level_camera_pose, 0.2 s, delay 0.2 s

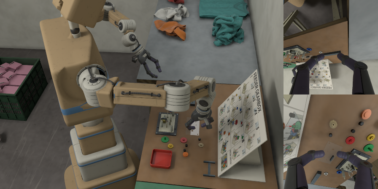R 186 1139 1030, -8 98 19, -97 -3 -26, 29, tips 0 -23 130, 0 22 131. L 12 1088 1395, 58 76 -28, 43 0 90, 35, tips 0 26 146, 0 -25 147. Base. Camera 1196, -4 66 75, 100 7 0
R547785507492598519403497474029t500500500i500500500 L503772599558576472543500590035t500500500i500500500 B500500500

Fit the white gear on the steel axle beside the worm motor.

R542785533509600504443508418029 L503772599558576472543500590034
